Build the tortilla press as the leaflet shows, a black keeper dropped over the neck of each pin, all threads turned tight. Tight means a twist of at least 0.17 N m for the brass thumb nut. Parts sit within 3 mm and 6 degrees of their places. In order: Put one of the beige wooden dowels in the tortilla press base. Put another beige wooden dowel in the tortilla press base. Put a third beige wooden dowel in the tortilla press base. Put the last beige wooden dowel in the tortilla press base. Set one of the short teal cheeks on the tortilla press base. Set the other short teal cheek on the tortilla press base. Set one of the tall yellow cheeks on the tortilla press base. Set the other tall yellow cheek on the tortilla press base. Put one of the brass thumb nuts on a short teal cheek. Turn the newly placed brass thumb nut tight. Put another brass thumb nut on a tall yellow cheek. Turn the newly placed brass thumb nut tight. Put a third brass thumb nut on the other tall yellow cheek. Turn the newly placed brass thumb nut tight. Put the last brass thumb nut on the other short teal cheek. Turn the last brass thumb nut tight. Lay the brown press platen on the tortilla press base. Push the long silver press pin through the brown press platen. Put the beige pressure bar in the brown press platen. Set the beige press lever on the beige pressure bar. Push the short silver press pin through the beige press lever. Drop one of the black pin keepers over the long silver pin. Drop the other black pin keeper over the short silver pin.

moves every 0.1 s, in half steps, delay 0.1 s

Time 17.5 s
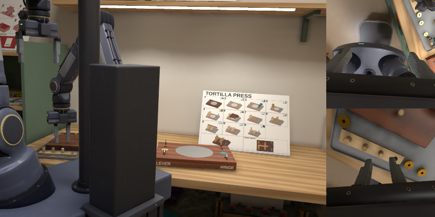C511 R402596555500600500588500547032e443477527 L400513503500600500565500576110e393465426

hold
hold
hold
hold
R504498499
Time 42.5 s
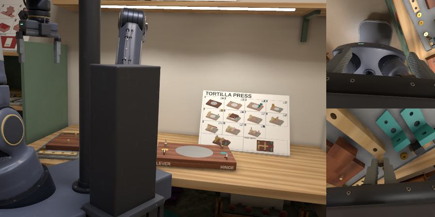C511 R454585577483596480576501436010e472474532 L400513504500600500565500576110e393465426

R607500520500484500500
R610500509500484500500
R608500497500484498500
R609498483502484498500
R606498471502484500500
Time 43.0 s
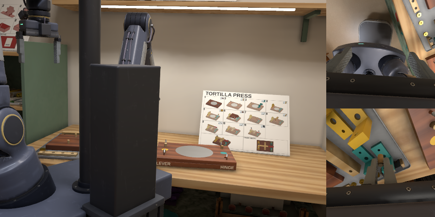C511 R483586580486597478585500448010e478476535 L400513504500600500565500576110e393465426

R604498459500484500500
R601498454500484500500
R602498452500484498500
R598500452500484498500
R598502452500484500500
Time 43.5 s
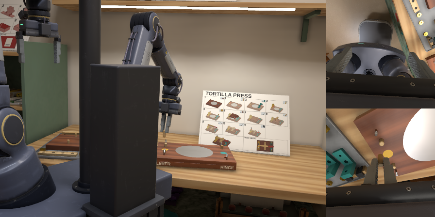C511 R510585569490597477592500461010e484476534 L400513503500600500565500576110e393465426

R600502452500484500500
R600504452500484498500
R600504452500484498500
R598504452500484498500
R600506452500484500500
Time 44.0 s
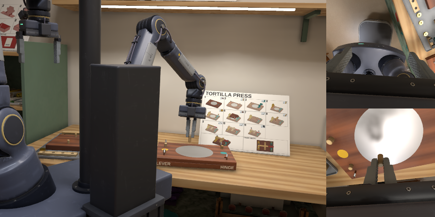C511 R537587557493597475597500475010e490480537 L400513504500600500565500576110e393465426

R600506452502484500500
R600506452502484498500
R598506452500484498500
R591510456500486500500
R561522471500490500500
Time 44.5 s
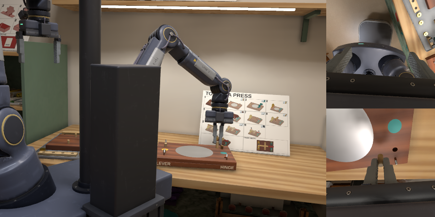C511 R564589545496597474599501489010e501488542 L400513503500600500565500576110e393465426

R531530483
R511522494502498498500
hold
R498500498
hold
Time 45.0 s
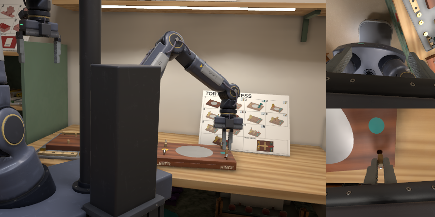C511 R570594542498597475600500492010e508493544 L400513503500600500565500576110e393465426

hold
R498508498
R496518499502500500500
R498518498
R500516500
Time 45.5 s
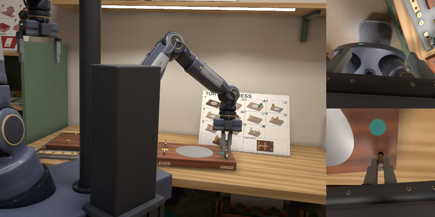C511 R570597542498597475600500492010e508494544 L400513503500600500565500576110e393465426

R500518498
R498522498
R498512498
hold
hold
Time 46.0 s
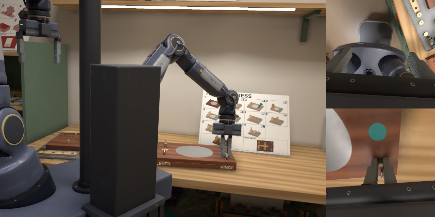C511 R570600542498597475600500492010e509496546 L400513503500600500565500576110e393465426

hold
R500500498500500500512
hold
hold
hold
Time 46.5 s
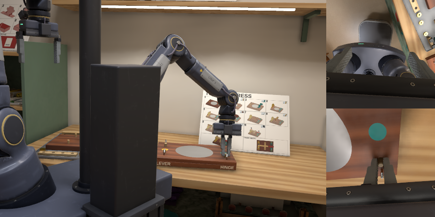C511 R570600542498597475600500492010e509496546 L400513503500600500565500576110e393465426

hold
hold
R498492498500500500533
R491472504
R480456510502500500500
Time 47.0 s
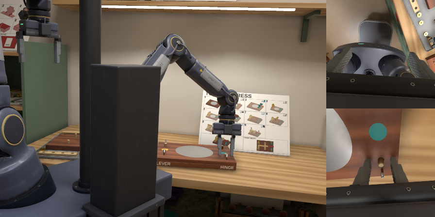C511 R569599542498597475600500492044e509496546 L400513503500600500565500576110e393465426

R446460518506500499500
R410476519506500501500
R392486521508500500500
R390488519508500500500
R392488519508500500500
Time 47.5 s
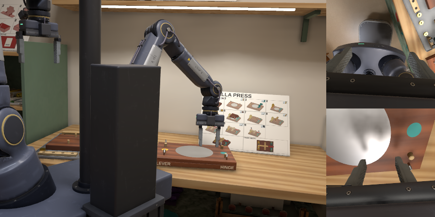C511 R550592548499598481600500493055e498483539 L400513503500600500565500576110e393465426

R392488519508500500500
R392486519508500500500
R392486519508500500500
R392488519506500501500
R392488519506502501500
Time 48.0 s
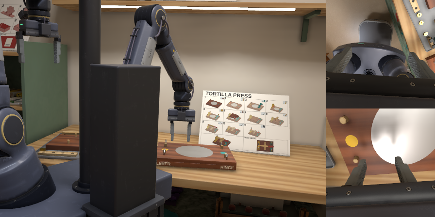C511 R521589553500599488600499493055e489472522 L400513503500600500565500576110e393465426

R392486519508502500500
R392486519508500500500
R392488519508500500500
R392488519508500500500
R395486518508500500500
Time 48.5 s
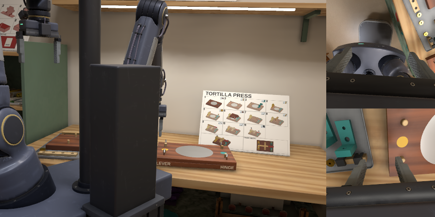C511 R492586559500600495600499493055e490468511 L400513503500600500565500576110e393465426

R401490517509500502500
R431510511
R460526504
R484520501
R498506498
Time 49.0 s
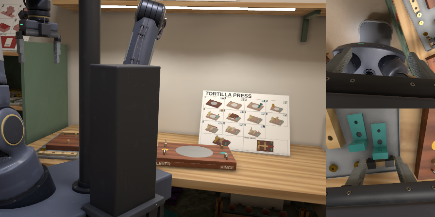C511 R473588563500600499600500493055e489469515 L400513504500600500565500576110e393465426

hold
R501498496
R499500496
R501516496502502500500
R503534495
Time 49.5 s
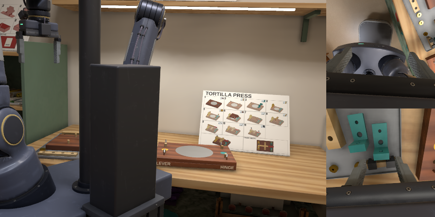C511 R473589563500600500600500492055e489469516 L400513503500600500565500576110e393465426

R503540497
R502538498
R502534498
R500530498
R500518498
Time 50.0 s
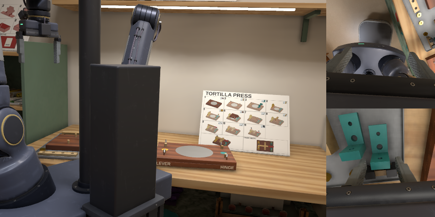C511 R473599562500600500600500492055e485472525 L400513504500600500565500576110e393465426

hold
hold
R501498496502500500460
R499498496502500498460
R500498498500500500460
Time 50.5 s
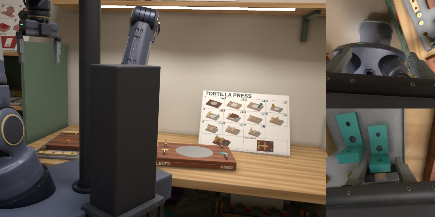C511 R473601562500600501600500492055e484473527 L400513504500600500565500576110e393465426

R500498498500500500500
R502498498500500500460
R500498498500500500490
R500494498500500500490
R503476497500500500490
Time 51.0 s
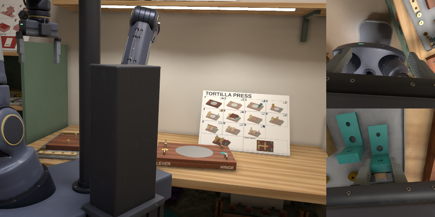C511 R473601562500600500600500491035e484473527 L400513504500600500565500576110e393465426

R514454497
R538442498
R563440499
R577438498
R585436498
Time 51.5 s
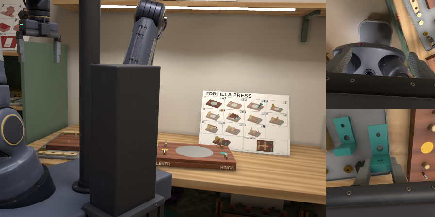C511 R483588563500600500600500492035e489469515 L400513504500600500565500576110e393465426

R590442499
R594450500
R598466502
R604480500
R606492500
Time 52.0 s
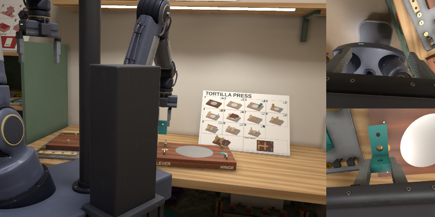C511 R508576563500600500600500492035e492468504 L400513503500600500565500576110e393465426

R609498501
R607498502
R604498500
R606500500502498498500
R604504500
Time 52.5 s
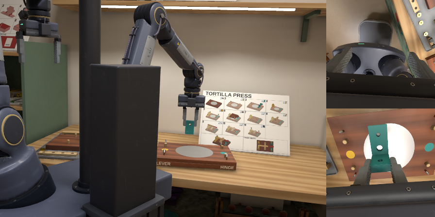C511 R537575564500600500600500491035e489471519 L400513504500600500565500576110e393465426

R606506500
R606510500
R604512500
R596514500
R563524499
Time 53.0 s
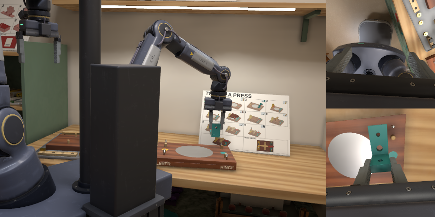C511 R565578565500600500600500492035e497484540 L400513504500600500565500576110e393465426

R533534499
R510522500
R502506498
hold
hold
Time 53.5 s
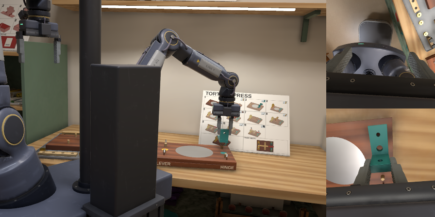C511 R572584565501600501600499492035e503491545 L400513503500600500565500576110e393465426

hold
hold
hold
R498498498
hold
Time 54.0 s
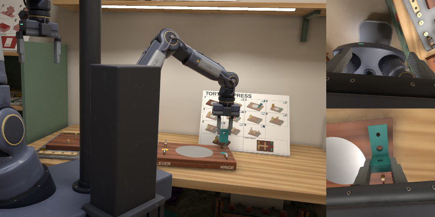C511 R572584565501600500600499492035e503491545 L400513503500600500565500576110e393465426

hold
hold
R500510498
R500520500500502502500
R500520500
